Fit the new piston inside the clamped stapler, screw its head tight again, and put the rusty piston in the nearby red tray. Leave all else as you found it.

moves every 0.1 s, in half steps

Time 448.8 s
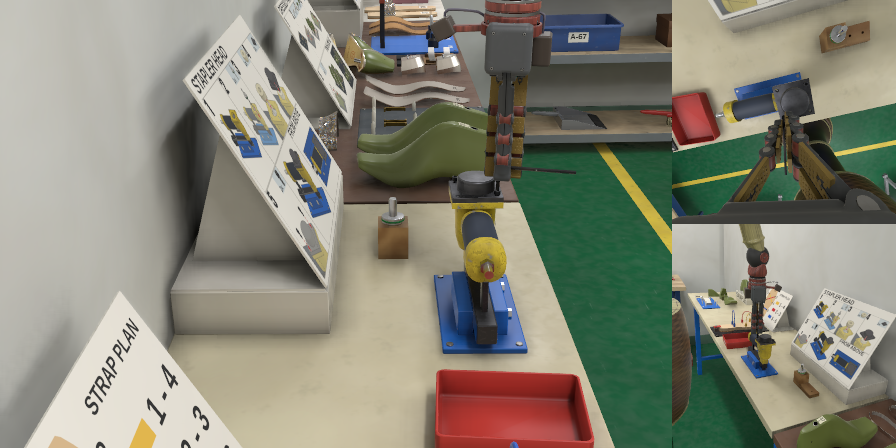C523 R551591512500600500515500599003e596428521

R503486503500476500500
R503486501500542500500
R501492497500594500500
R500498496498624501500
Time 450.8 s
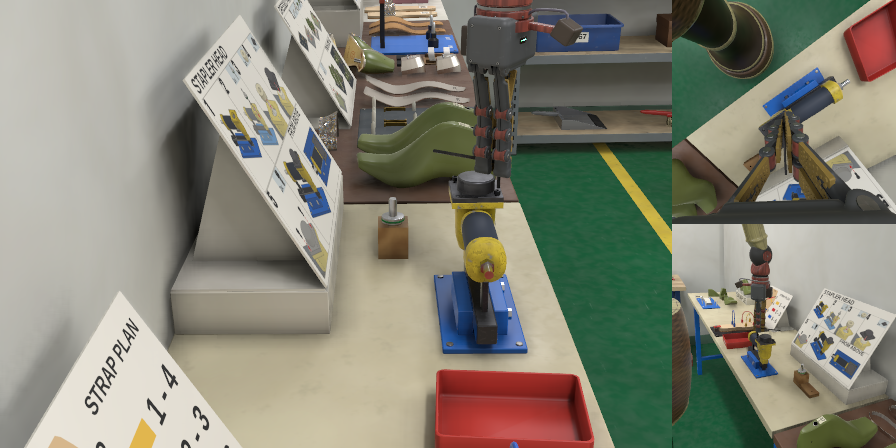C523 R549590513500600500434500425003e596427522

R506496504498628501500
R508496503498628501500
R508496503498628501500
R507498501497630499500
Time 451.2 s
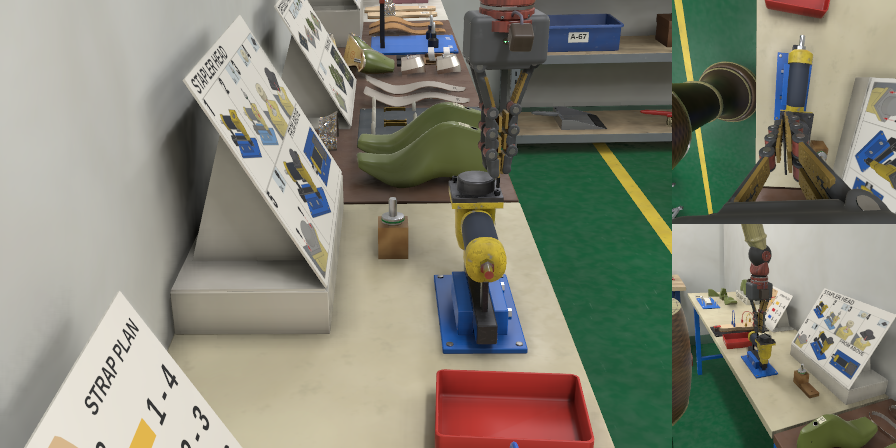C523 R550590513500600500400500504003e597427522

R507498501497620499500
R504498500500580500500
R504496500500534500500
R503496501
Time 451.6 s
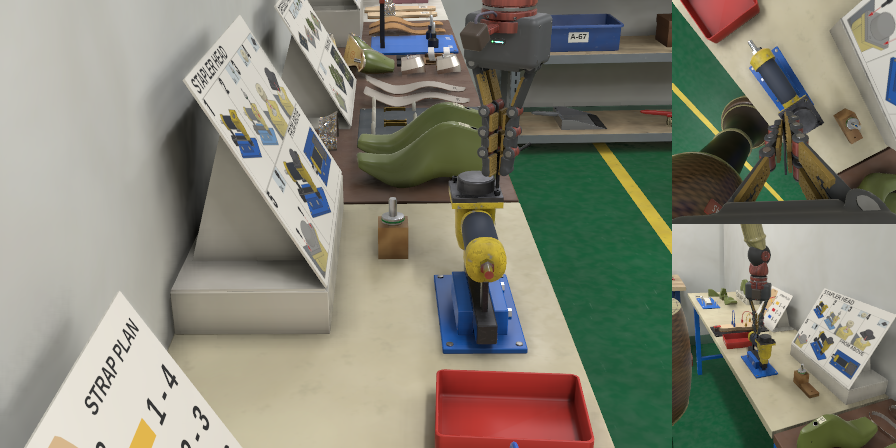C523 R550590513500600500418500558003e597427522

hold
hold
R503504503
R503510503
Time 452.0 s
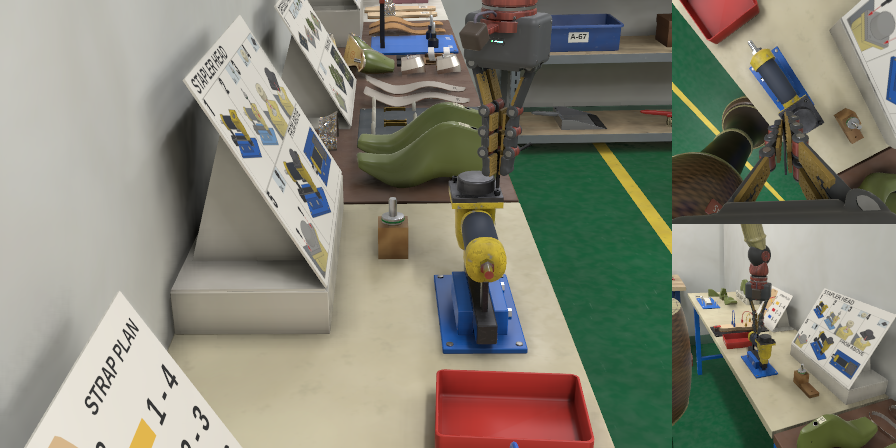C523 R551590513500600500418500558003e597427522

hold
hold
R502502499
hold
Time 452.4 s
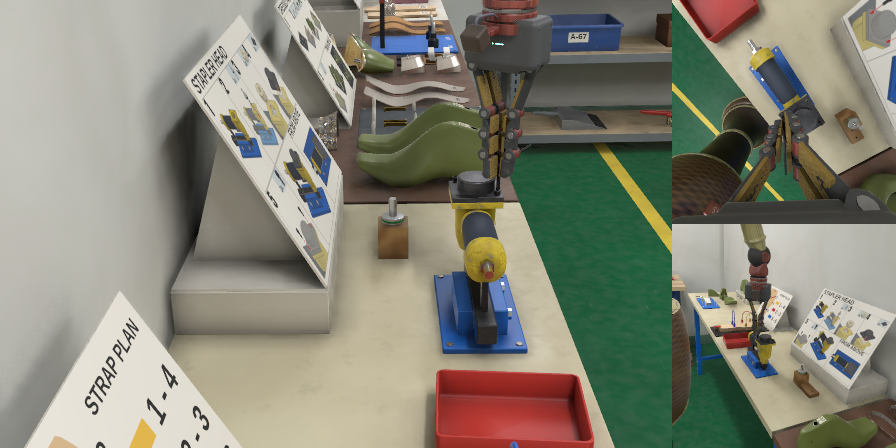C523 R551590513500600500418500558003e596428522

R500500500
R501500502
hold
R503498501
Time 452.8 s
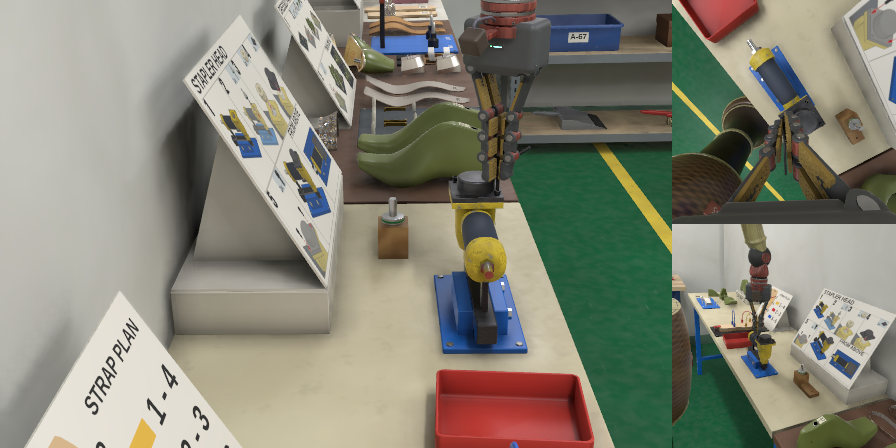C523 R550591513501600500418500558003e596428521

hold
R503498501
hold
hold
R502498504500452500500
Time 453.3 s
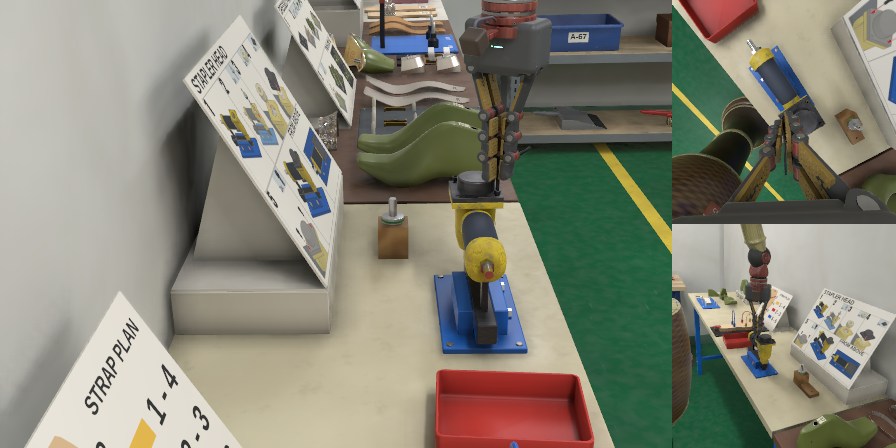C523 R550591513500600500418500558003e596428521

R498496505500402500500
R497496503503374501500
R497496503503372501500
R496496502503372501500
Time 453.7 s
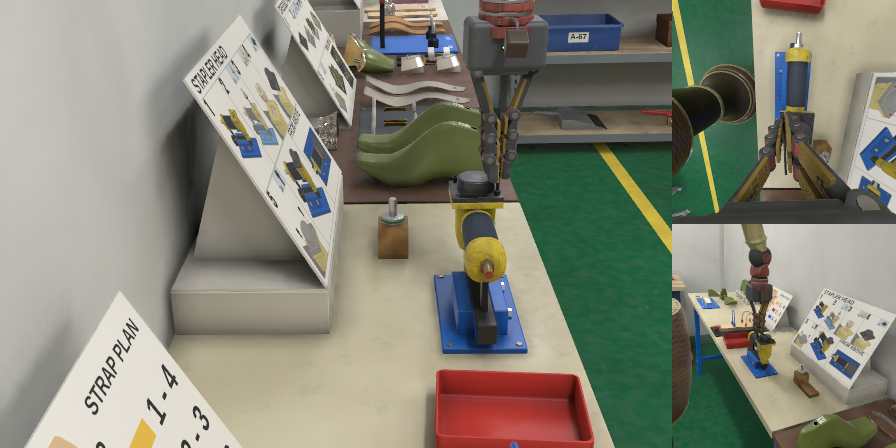C523 R550591513500600501401500487003e596428521

R498496501500372500500
R497496499501372502500
R499496498503372501500
R499496498503372501500
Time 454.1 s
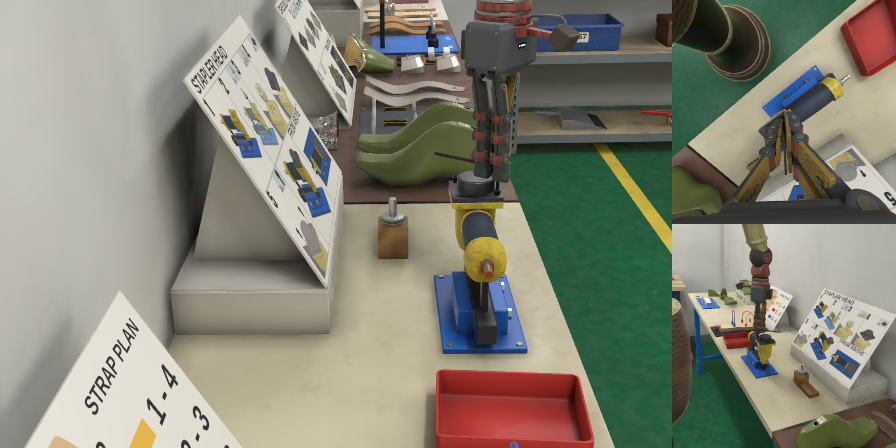C523 R549591513500600500447500415003e596428521

R501496497502372499500
R503496497502372499500
R503496497503370501500
R505496498501370502500
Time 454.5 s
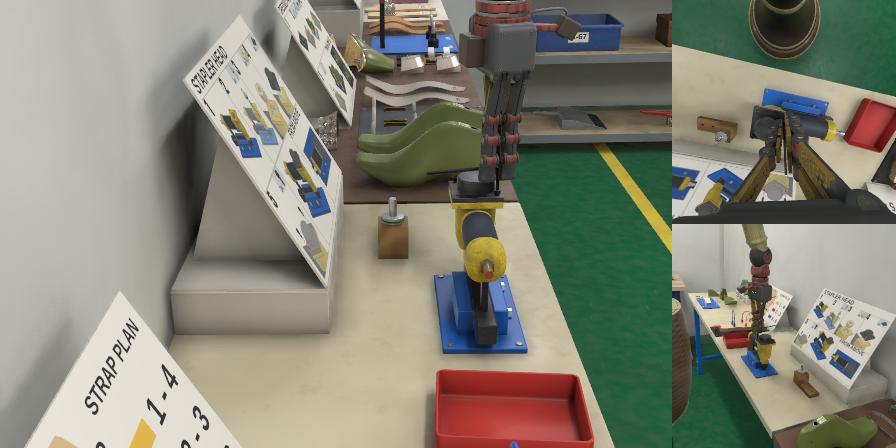C523 R549591512500600501532500405003e595429521

R505496498500372500500
R506496499502372499500
R506496499503372501500
R507496501503372501500
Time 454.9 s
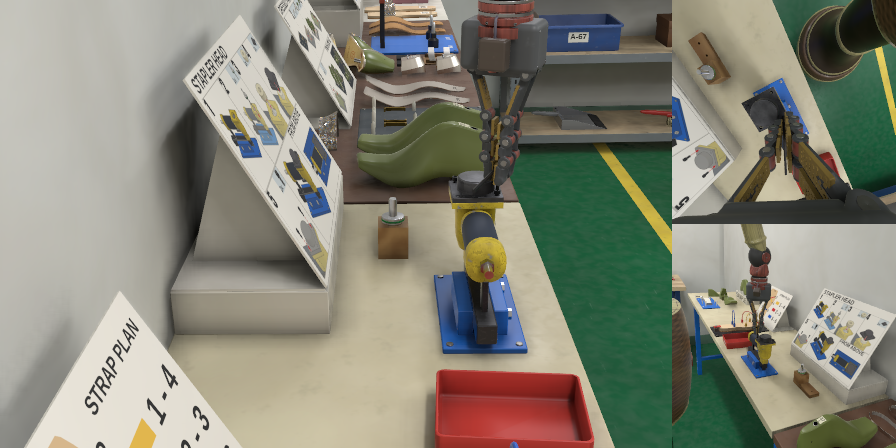C523 R549591511500600500594500465003e596428520

R508496503503372501500
R508496503503370501500
R507496506503370501500
R507496506502372499500
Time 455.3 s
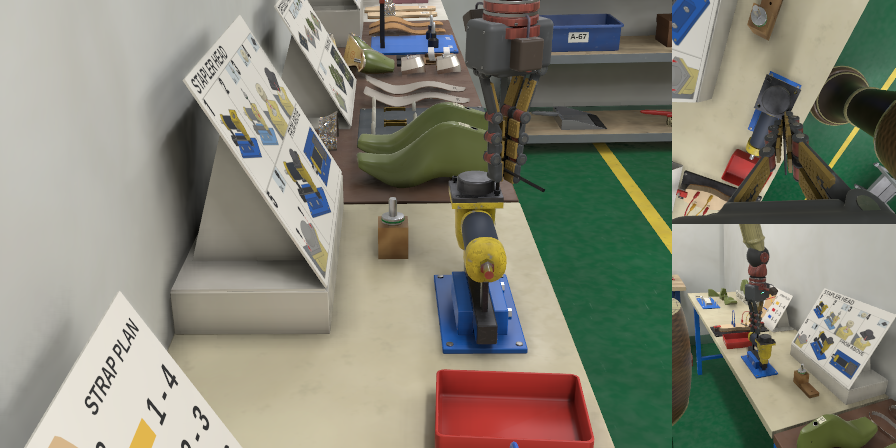C523 R550591511499600500586501550003e596428520

R505496506502372499500
R505496506503372501500
R503494507503380501500
R502490505503420501500
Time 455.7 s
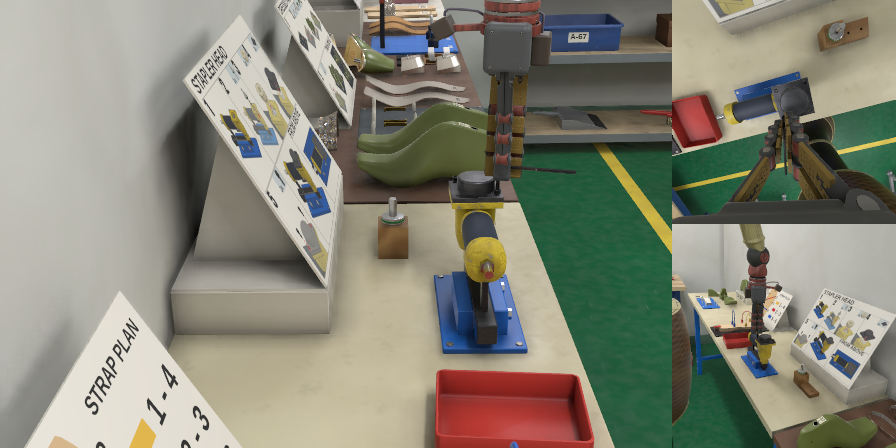C523 R551591512500600500518500598003e597428521

R502486504500474500500
R503488501498542501500
R504492498498594501500
R501498497500622500500
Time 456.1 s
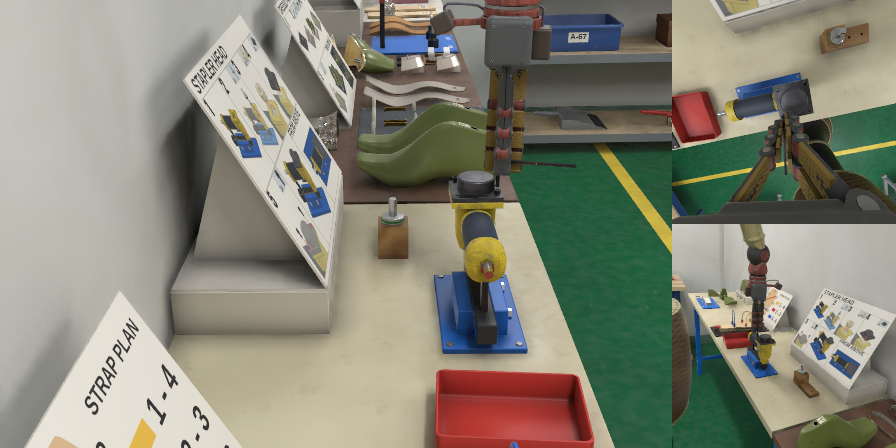C523 R551589512500600500533500594003e598427521

R498498496499628498500
R497498497497630499500
R497496499498630501500
R498496501498628501500
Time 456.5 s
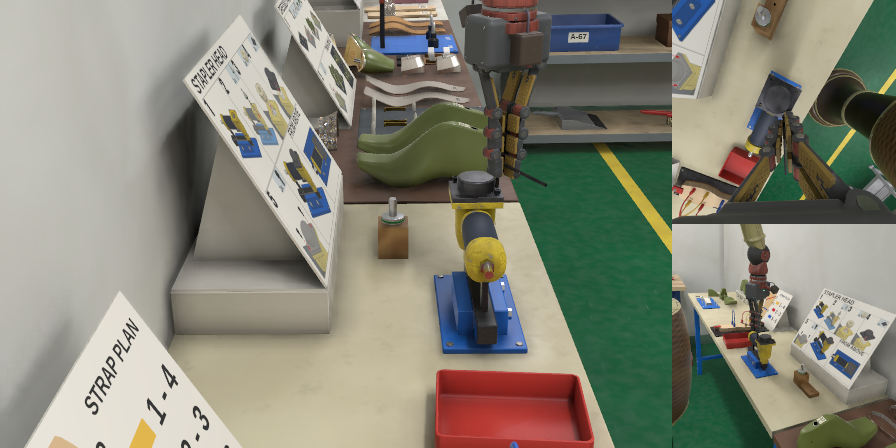C523 R550590511500600500594500534003e597427520

R498496501498628501500
R497498503498628501500
R497498503497628499500
R496496506497628499500
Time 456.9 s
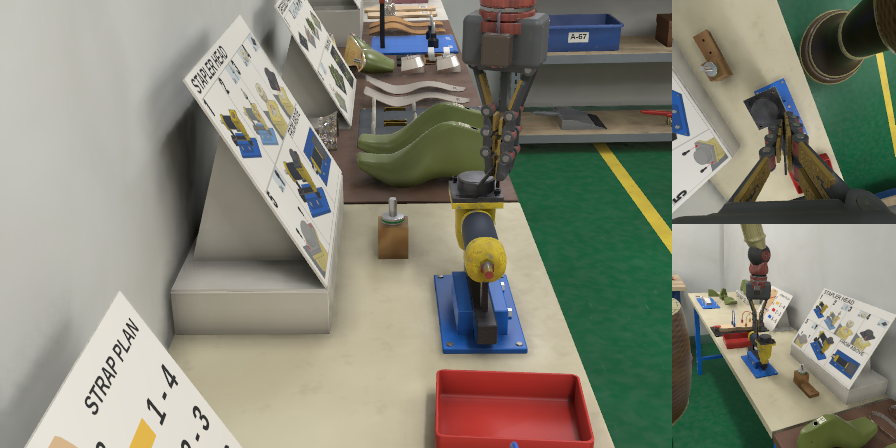C523 R549590511500600500586500449003e597428520

R498496505497630499500
R501496506498630501500
R503498507498630501500
R503496507498628501500
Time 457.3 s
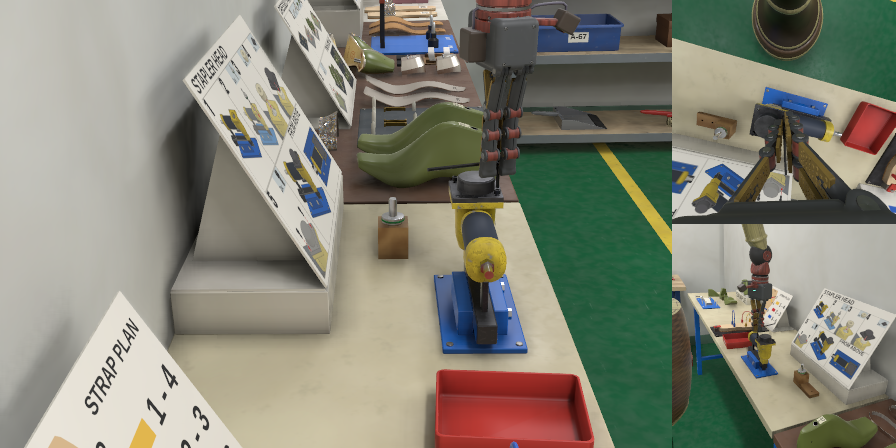C523 R549590512500600500515500401003e597428521

R503496507497628499500
R503496507497628499500
R503498507497630499500
R507498506498630501500
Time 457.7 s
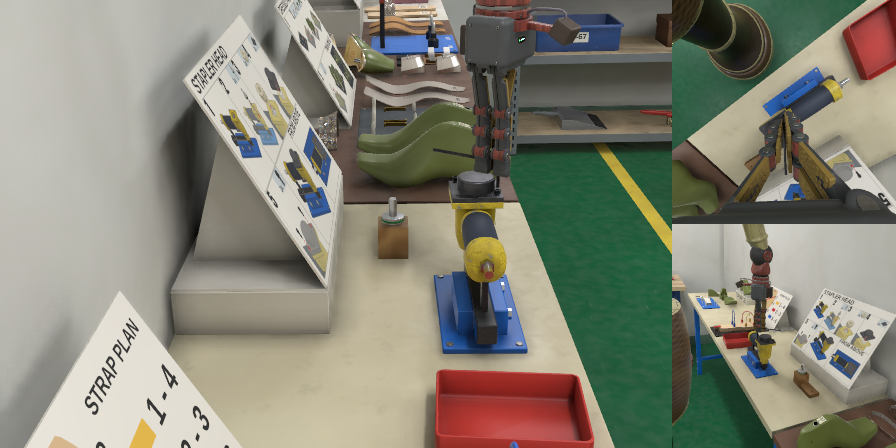C523 R549590513501600500433500426003e596428522

R508496503498628501500
R508496503498628501500
R505496502498628501500
R507498501497630499500
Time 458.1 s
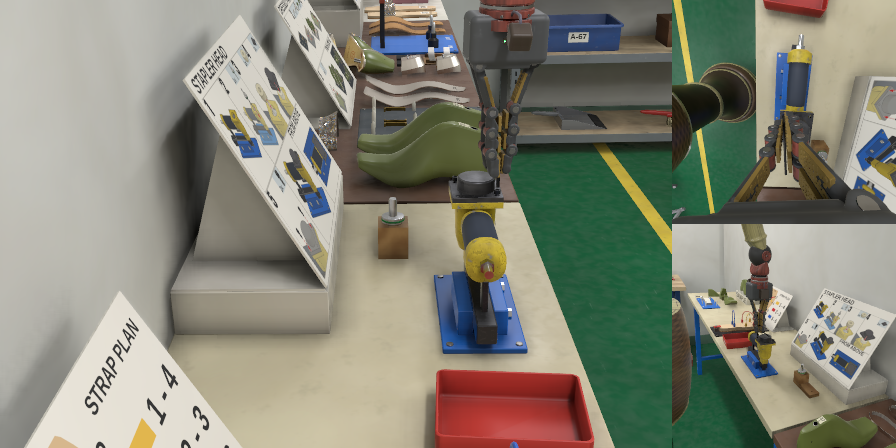C523 R550590513500600500400500505003e597427522

R506496499497620499500
R505496502500580500500
R503496503500534500500
hold
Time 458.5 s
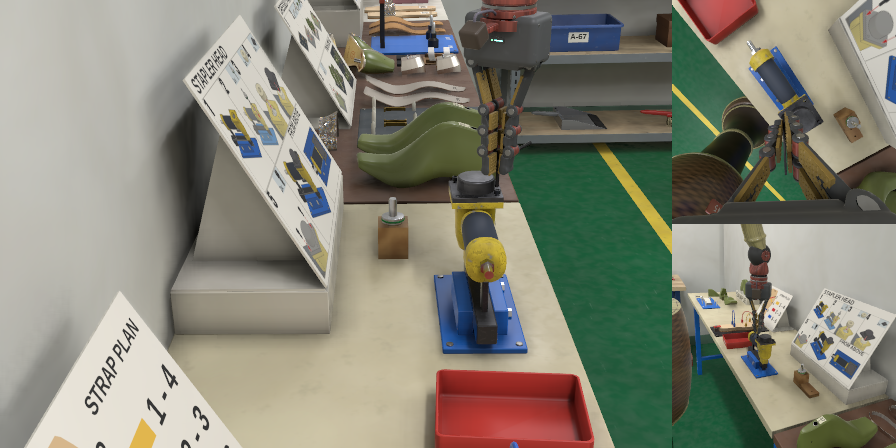C523 R550589513500600500419500559003e597427522

hold
hold
R503504501
R502510499
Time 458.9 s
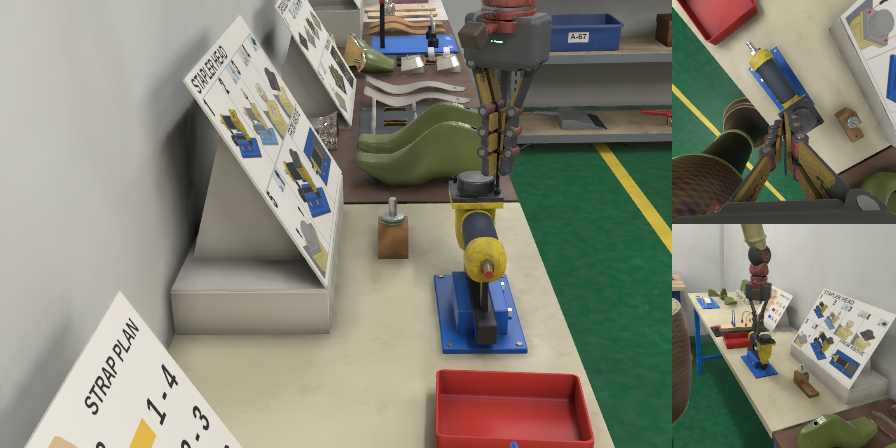C523 R551590513500600500419500559003e597427522

hold
R503502501
hold
hold
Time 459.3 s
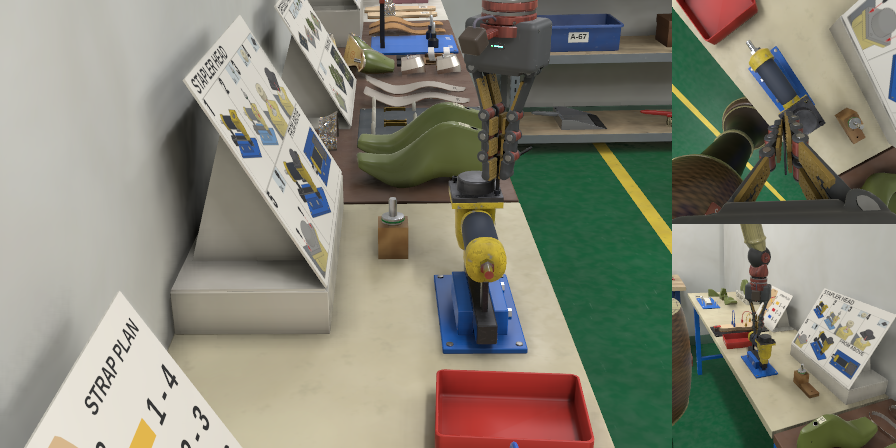C523 R551591513500600500419500559003e596428521

R501496502500454500500
R499496503502406499500
R497496503503378501500
R497496503501378502500
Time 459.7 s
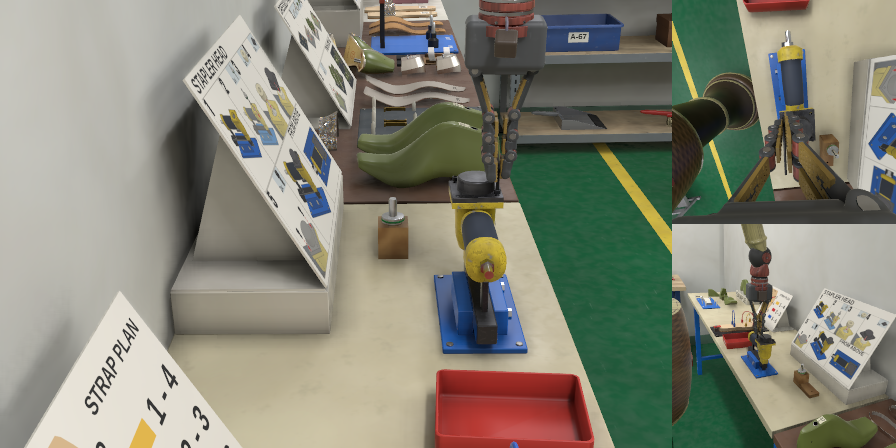C523 R550591513500600500400500501003e596428521

R498496501500376500500
R497496499502376499500
R497496499503376501500
R499496498501378502500
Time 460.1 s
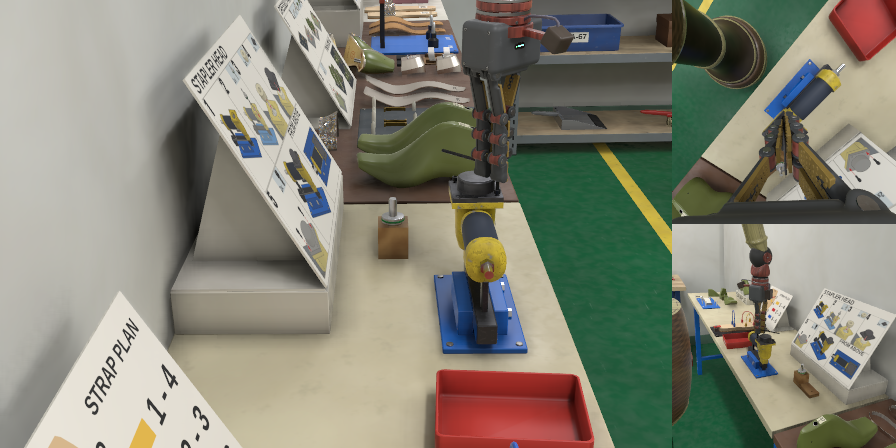C523 R549591513500600501433500426003e596428521

R499496498500378500500
R501496497502376499500
R503496497502376499500
R503496497501376502500
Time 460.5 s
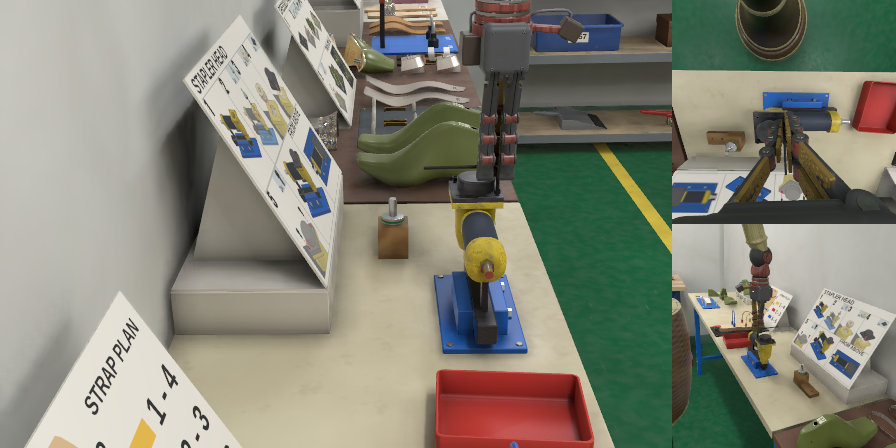C523 R548591512500600500511500401003e596429521

R505496496500376500500
R505496498502376499500
R505496498502376499500
R506494499500378500500
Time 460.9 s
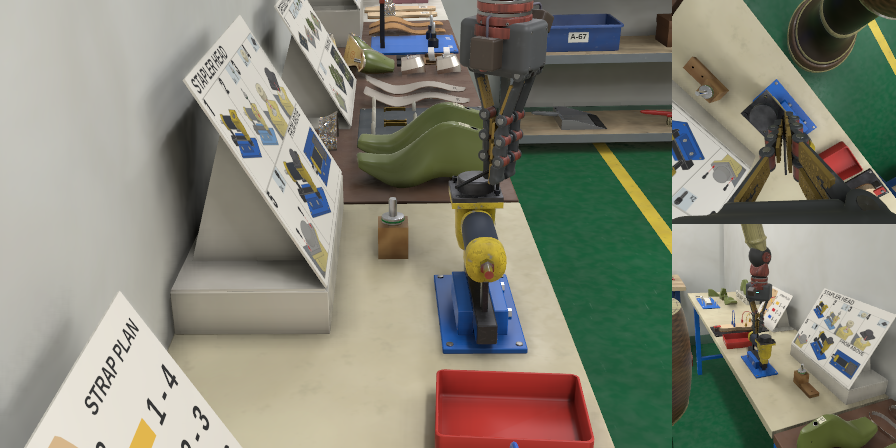C523 R549591511500600500582500443003e596428520

R507494501501378502500
R507496501501376502500
R507496501503376501500
R508496503502376499500
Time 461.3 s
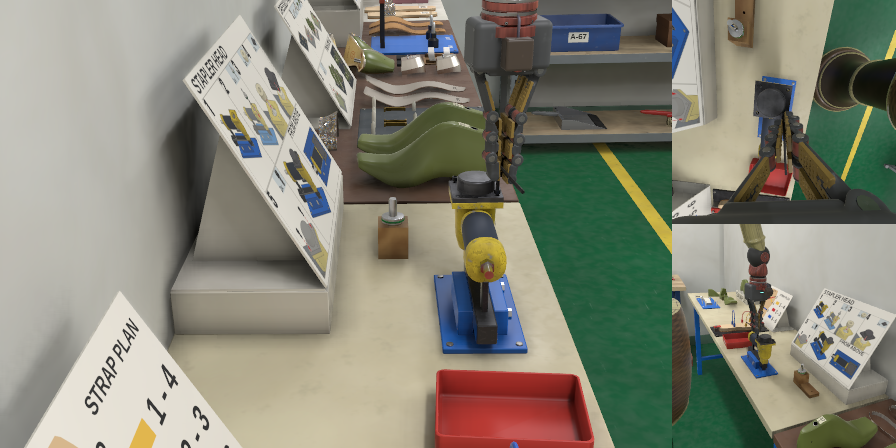C523 R550591511500600500597500524003e596428520

R506496504503376501500
R507494506503380501500
R504488505503400501500
R504484505502428499500
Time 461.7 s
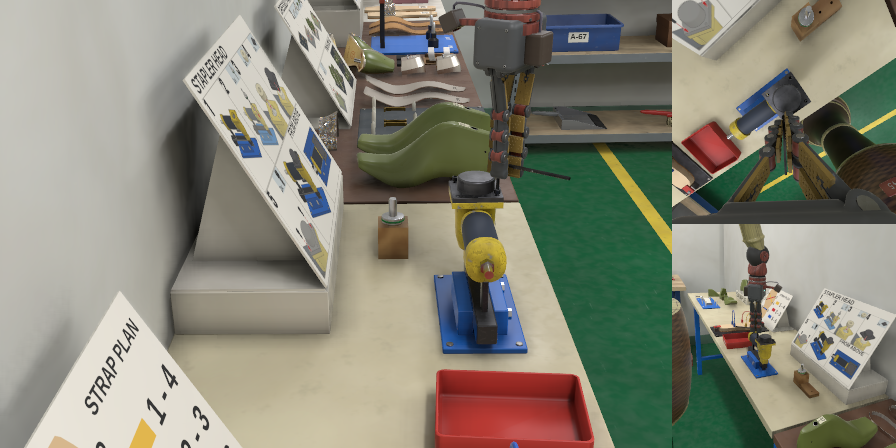C523 R551590511500600500555500584003e597427520

R503486503500460500500
R503494503
hold
R503498501500500500500
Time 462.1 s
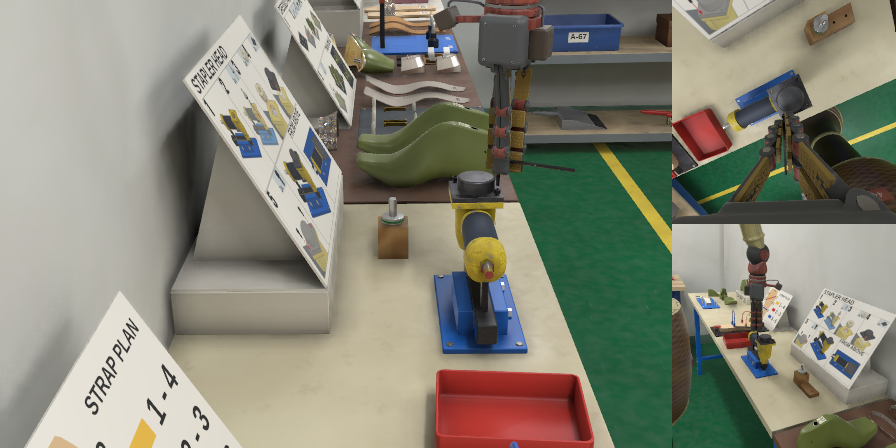C523 R551589512500600500545500590003e598427521

hold
R503484503
R502464505500502500500
R501458517502516504500
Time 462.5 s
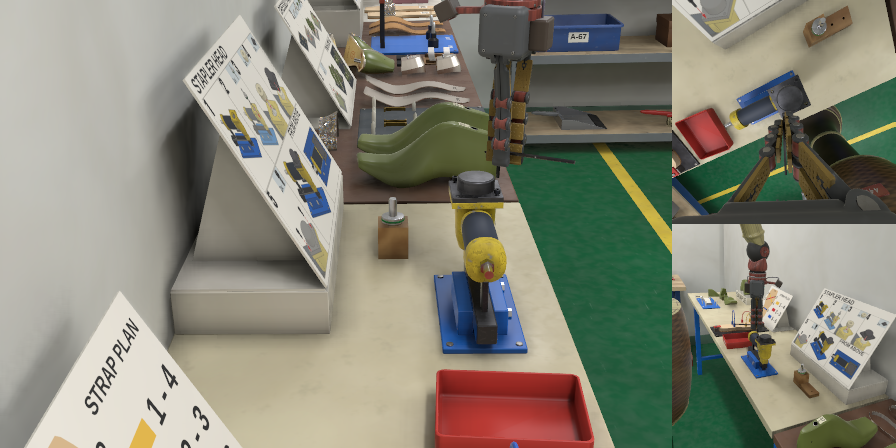C523 R551585512500600500545500589003e600425521

R501472537503538507500
R499492555507556510500
R498502567508566512500
R497504570510572513500
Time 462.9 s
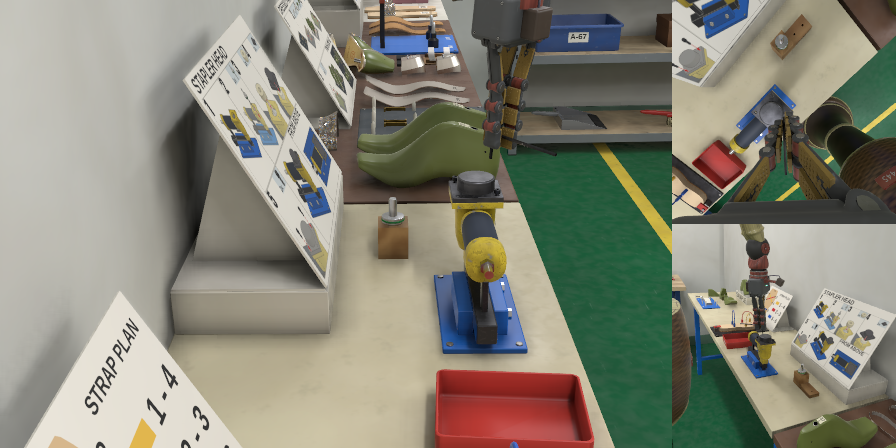C523 R550584523494600506576501565003e604423525

R498504569510574513500e500510513
R498504569510574513500e500512513
R499504571511572515500
R499504571511572515500
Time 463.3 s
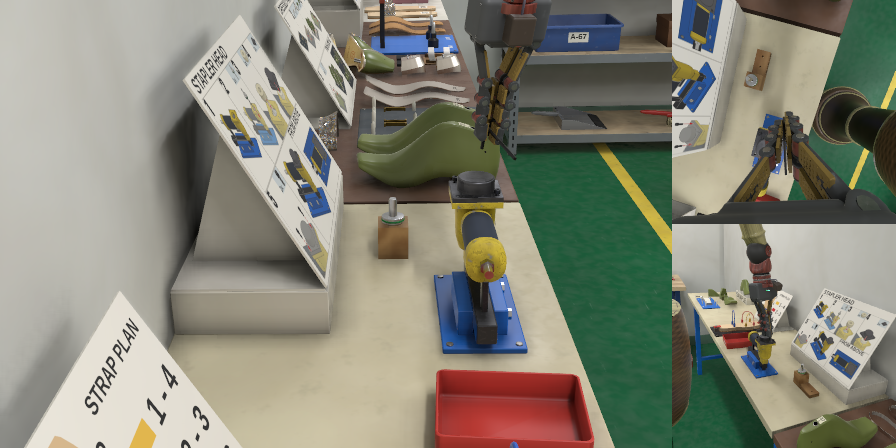C523 R550586536491598517598506521003e605425528

R499500571511574515500
R501510570510572513500
R499522566509568511500
R500546562510562508500
